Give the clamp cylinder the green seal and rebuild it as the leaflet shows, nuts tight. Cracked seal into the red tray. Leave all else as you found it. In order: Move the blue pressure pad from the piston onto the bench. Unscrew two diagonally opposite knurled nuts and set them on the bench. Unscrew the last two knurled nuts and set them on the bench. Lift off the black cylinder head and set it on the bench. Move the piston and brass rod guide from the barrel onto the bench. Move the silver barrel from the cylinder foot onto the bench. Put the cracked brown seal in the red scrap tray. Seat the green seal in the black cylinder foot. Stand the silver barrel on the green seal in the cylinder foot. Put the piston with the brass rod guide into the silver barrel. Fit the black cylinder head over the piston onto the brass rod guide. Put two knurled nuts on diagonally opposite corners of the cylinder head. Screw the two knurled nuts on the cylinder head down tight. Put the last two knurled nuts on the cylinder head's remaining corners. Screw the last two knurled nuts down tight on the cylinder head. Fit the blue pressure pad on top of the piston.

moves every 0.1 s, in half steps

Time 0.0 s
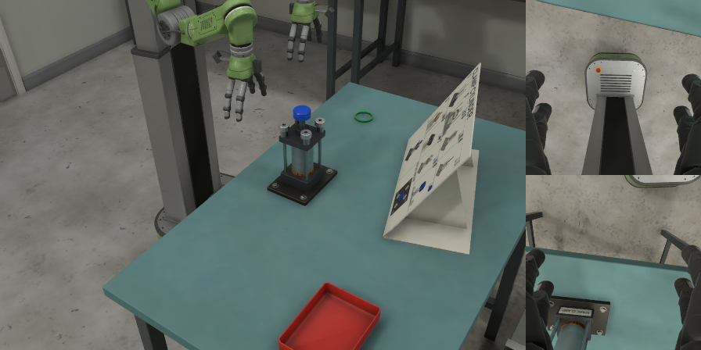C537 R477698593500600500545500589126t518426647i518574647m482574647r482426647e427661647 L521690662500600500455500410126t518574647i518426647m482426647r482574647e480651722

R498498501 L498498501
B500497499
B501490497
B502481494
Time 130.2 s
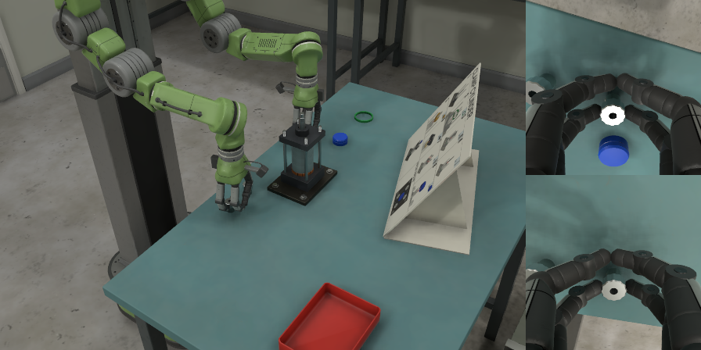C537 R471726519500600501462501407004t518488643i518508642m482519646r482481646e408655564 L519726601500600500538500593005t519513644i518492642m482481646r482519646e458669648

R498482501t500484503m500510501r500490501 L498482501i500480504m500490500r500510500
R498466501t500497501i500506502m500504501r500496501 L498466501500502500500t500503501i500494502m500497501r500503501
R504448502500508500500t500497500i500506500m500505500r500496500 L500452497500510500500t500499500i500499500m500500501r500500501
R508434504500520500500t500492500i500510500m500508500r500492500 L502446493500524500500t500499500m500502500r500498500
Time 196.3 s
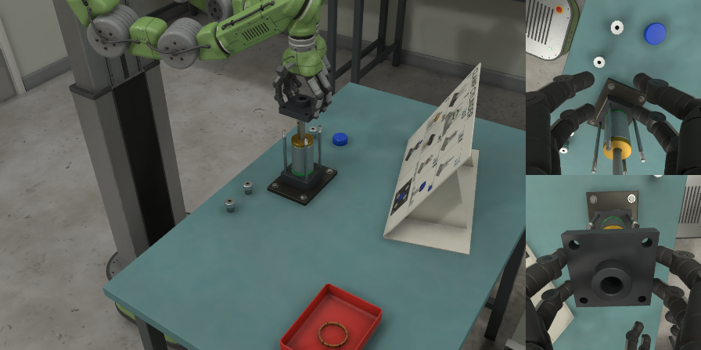C537 R513674547499600500419500559077t519452647i518545647m482545647r482452646e443638565 L519685586500600501599500487037t518526647i518474647m482473647r482527646e465643636

L498582540499406498500
L498580540499406498500
L497580538500408500500e485554523
L499580537500408500500
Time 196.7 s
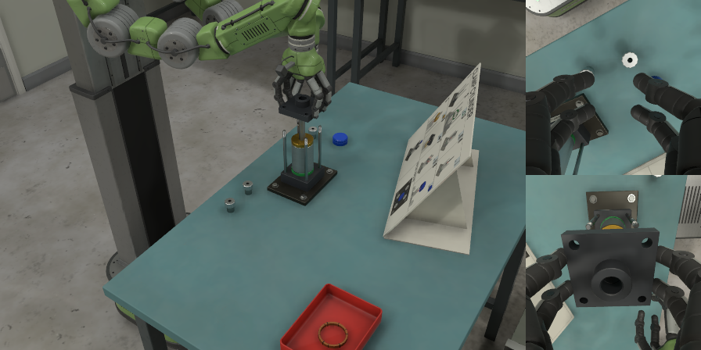C537 R513674547500600500419500559077t519452647i518545647m482545647r482452646e443638565 L519703594500600500585500553037t518526647i518474647m482473647r482527646e462656642

L499578537500410500500
L499574534499414498500
L497560528499432498500
L498540520500452500500
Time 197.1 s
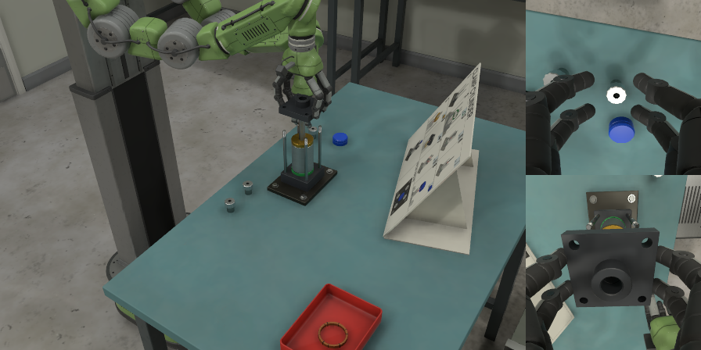C537 R513674547500600500419500559077t519452647i518545647m482545647r482452646e443638565 L519717601500600500544500590037t518526647i518474647m482473647r482527646e458666647

L498518510500474500500
hold
hold
hold
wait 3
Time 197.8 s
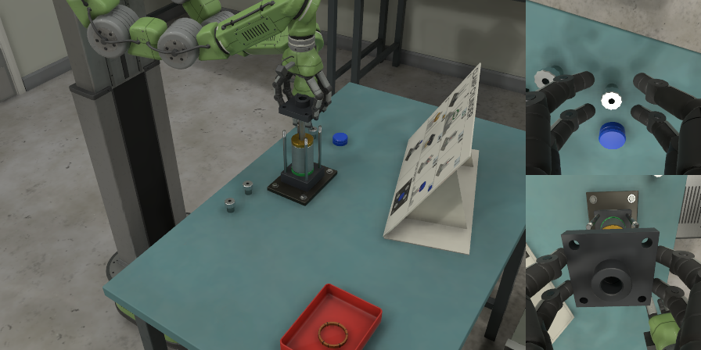C537 R513674547500600500419500559077t519452647i518545647m482545647r482452646e443638565 L519719602500600500537500593037t518526647i518474647m482473647r482527646e458667647

R496496498
hold
hold
hold
R494506502
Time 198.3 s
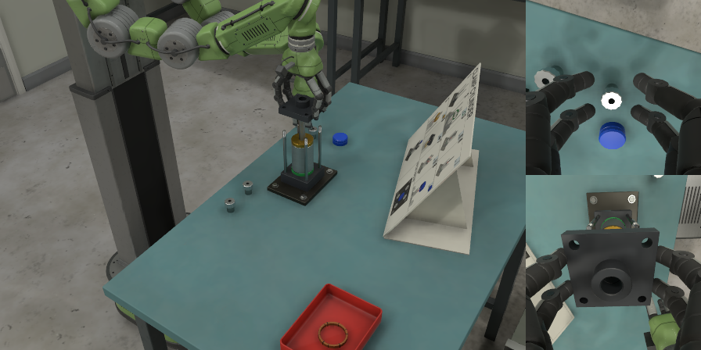C537 R513674547500600500419500559077t519452647i518545647m482545647r482452646e443638564 L519719602500600500537500593037t518526647i518474647m482473647r482527646e458667647

R493514501
R493522501e494514499
R496524501e494510499
R497532500e494514499
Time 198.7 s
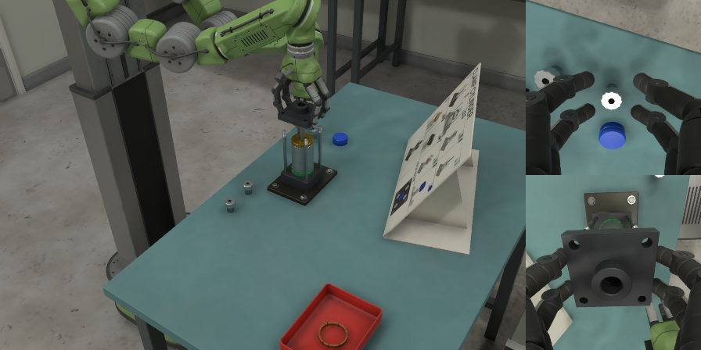C537 R513679547499600500419500559077t519452647i518545647m482545647r482452646e442641565 L519719602500600500537500593037t518526647i518474647m482473647r482527646e458667647

R497538500e493518501
R496534501e496520501 Le503500497
R497522503
R498516501
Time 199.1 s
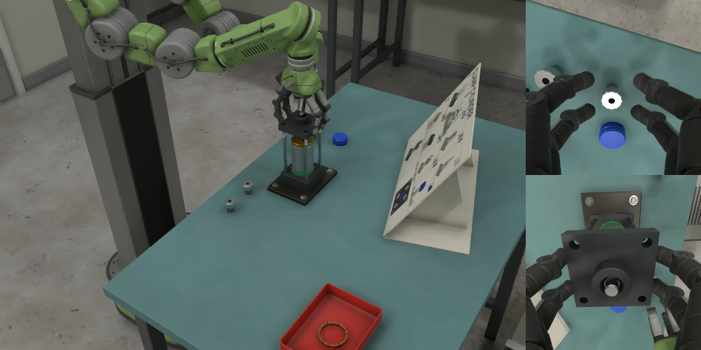C537 R513686547499600500419500559077t519452647i518545647m482545647r482452646e441645565 L519719602500600500537500593037t518526647i518474647m482473647r482527646e458667647

R497518500
R497520500
R496522501
R496522501
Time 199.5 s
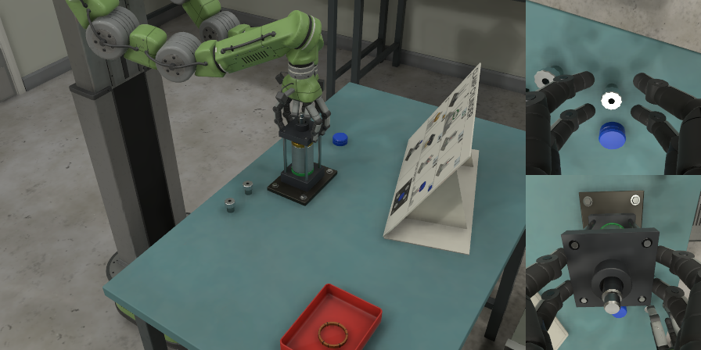C537 R513691547499600500419500559077t519452647i518545647m482545647r482452646e440648565 L519719602500600500537500593037t518526647i518474647m482473647r482527646e458667647

R497520500
R497510500
R496502501
hold
